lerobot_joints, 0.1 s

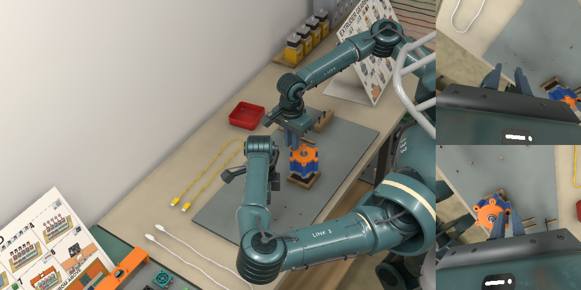R joints 108 8 -105 83 -70 81 165, 462 21 134, 0 0 -100, 100 -8 0, 15. L joints 116 65 -108 121 -78 89 -90, 376 266 144, 0 0 -100, 57 -82 0, 29. Torso joints 379. Base. Camera -209 940 1193, 54 -50 -68, -74 -66 -10
{"right_j1.pos": 108.2, "right_j2.pos": 7.8, "right_j3.pos": -105.3, "right_j4.pos": 82.6, "right_j5.pos": -70.3, "right_j6.pos": 80.6, "right_j7.pos": 165.5, "right_grip.pos": 14, "left_j1.pos": 115.6, "left_j2.pos": 64.6, "left_j3.pos": -108.0, "left_j4.pos": 121.5, "left_j5.pos": -78.0, "left_j6.pos": 88.9, "left_j7.pos": -90.1, "left_grip.pos": 26, "t1.pos": 378.7, "forward.pos": 0.0, "left.pos": 0.0, "turn_left.pos": 0.0}

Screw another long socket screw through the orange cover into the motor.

{"right_j1.pos": 108.9, "right_j2.pos": 10.3, "right_j3.pos": -103.4, "right_j4.pos": 83.4, "right_j5.pos": -70.3, "right_j6.pos": 83.0, "right_j7.pos": 153.0, "right_grip.pos": 14, "left_j1.pos": 115.6, "left_j2.pos": 64.5, "left_j3.pos": -108.0, "left_j4.pos": 121.4, "left_j5.pos": -78.0, "left_j6.pos": 88.8, "left_j7.pos": -90.0, "left_grip.pos": 26, "t1.pos": 378.6, "forward.pos": 0.0, "left.pos": 0.0, "turn_left.pos": 0.0}
